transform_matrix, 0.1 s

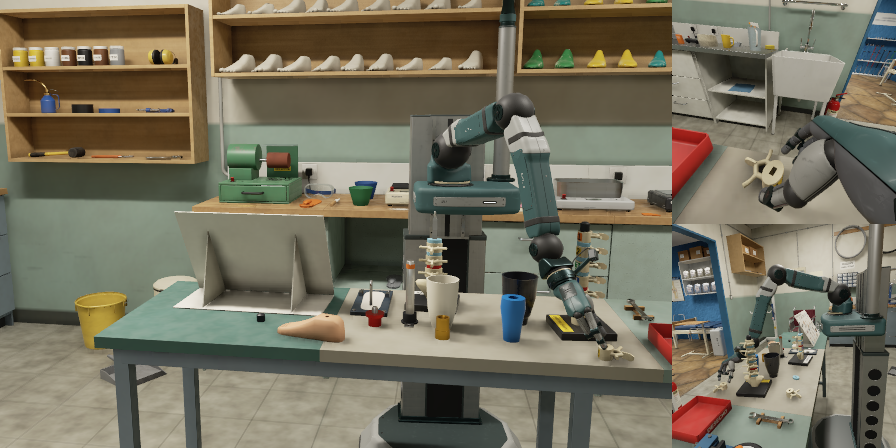R 642 279 46, 12 56 -82, 96 -28 -5, 37, tips 16 11 125, 16 82 126, 7 44 74. Base. Camera 2013 -206 546, -98 -7 -18, -7 100 0
matrix: 0.261 0.958 0.116 0.642 0.782 -0.281 0.556 0.279 0.565 -0.054 -0.823 0.046; gripper: 0.037; thumb: 0.016 0.011 0.125; index: 0.016 0.082 0.126; middle: 0.007 0.044 0.074
base: 0.000 0.000 0.000

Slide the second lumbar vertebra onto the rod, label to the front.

matrix: 0.254 0.961 0.107 0.648 0.789 -0.270 0.552 0.285 0.559 -0.055 -0.827 0.030; gripper: 0.033; thumb: 0.016 0.016 0.124; index: 0.016 0.076 0.125; middle: 0.007 0.044 0.073
